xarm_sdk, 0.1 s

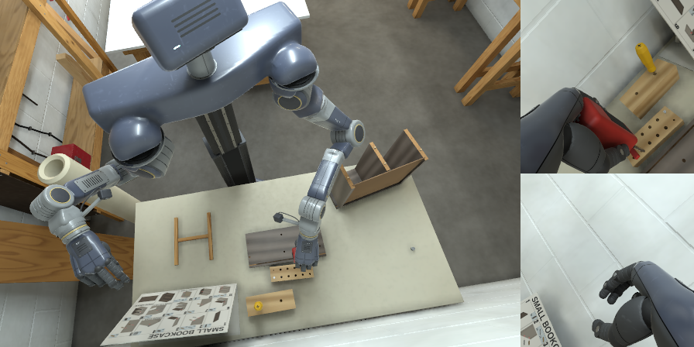R 298 -412 1334, 52 -1 -86, 82 27 50, 30, tips 15 24 124, 23 69 125, 6 69 126, -10 40 66, -21 39 59. L 445 42 1020, 0 -3 -100, -83 56 -2, 33, tips 26 -22 123, 18 -72 125, 3 -68 125, -12 -63 122, -28 -65 110. Base. Camera 518 -63 2031, -39 12 -91, 46 89 -8
right.set_servo_cartesian([297.6, -411.6, 1334.4, 149.9, 8.4, 103.5])
right.set_gripper_position(263)
right.move_thumb(15.1, 24.5, 124.4)
right.move_index(23.4, 69.2, 125.4)
right.move_middle(6.2, 69.1, 125.5)
right.move_ring(-9.9, 39.8, 65.7)
right.move_little(-21.3, 38.8, 59.5)
left.set_servo_cartesian([444.5, 42.3, 1020.3, -178.9, -1.5, -123.9])
left.set_gripper_position(291)
left.move_thumb(25.8, -22.2, 123.3)
left.move_index(18.4, -72.1, 125.5)
left.move_middle(2.7, -67.9, 125.2)
left.move_ring(-12.4, -63.2, 122.0)
left.move_little(-27.8, -65.0, 109.6)
base.move(0.0, 0.0, 0.0)

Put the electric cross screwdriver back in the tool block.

right.set_servo_cartesian([297.3, -411.7, 1334.3, 149.9, 8.4, 103.5])
right.set_gripper_position(266)
right.move_thumb(15.1, 24.6, 124.4)
right.move_middle(6.2, 69.2, 125.5)
right.move_ring(-9.9, 39.9, 65.8)
right.move_little(-21.1, 39.0, 58.6)
left.set_servo_cartesian([468.8, -2.5, 1027.7, -178.4, -1.8, -124.0])
left.set_gripper_position(156)
left.move_thumb(24.8, -71.0, 99.4)
left.move_index(20.1, -39.1, 112.5)
left.move_middle(4.4, -52.7, 119.3)
left.move_ring(-12.4, -63.3, 122.0)
left.move_little(-27.7, -64.8, 109.6)
base.move(0.1, 0.2, 0.0)
